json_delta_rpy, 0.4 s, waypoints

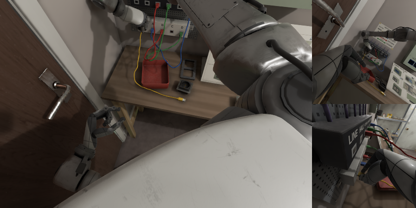R 740 -329 968, 30 -35 -89, -74 -67 1, 1, tips 16 38 134, 17 61 136, 7 49 68, -11 47 60. L 366 -28 933, 3 -99 -17, -94 3 -34, 12, tips 15 -31 134, 17 -70 135, 7 -47 80, -11 -44 71. Base. Head -31 60. Camera 109 -32 1397, 42 -26 -87, -51 -86 0

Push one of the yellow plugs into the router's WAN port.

{"right": {"position": {"x": 8.1, "y": -8.6, "z": -0.9}, "rotation": {"roll": -0.3, "pitch": -0.2, "yaw": 0.0}, "grip": 0.00, "thumb": {"thumb_x": 4.0, "thumb_y": 35.2, "thumb_z": -17.1}, "index": {"index_x": 7.0, "index_y": -35.0, "index_z": -20.0}, "middle": {"middle_x": 0.5, "middle_y": -0.3, "middle_z": -0.4}, "ring": {"ring_x": 0.0, "ring_y": 0.2, "ring_z": -0.5}}, "left": {"position": {"x": 0.9, "y": -0.3, "z": -0.4}, "rotation": {"roll": 0.1, "pitch": 0.1, "yaw": 0.0}, "grip": 0.12, "thumb": {"thumb_x": 0.2, "thumb_y": -0.1, "thumb_z": 0.0}, "index": {"index_x": -0.1, "index_y": 0.2, "index_z": 0.0}, "middle": {"middle_x": -0.1, "middle_y": -0.2, "middle_z": -0.3}, "ring": {"ring_x": 0.0, "ring_y": 0.0, "ring_z": 0.1}}, "base": {"forward": 0.1, "left": -0.1, "turn_left": 0.0}}
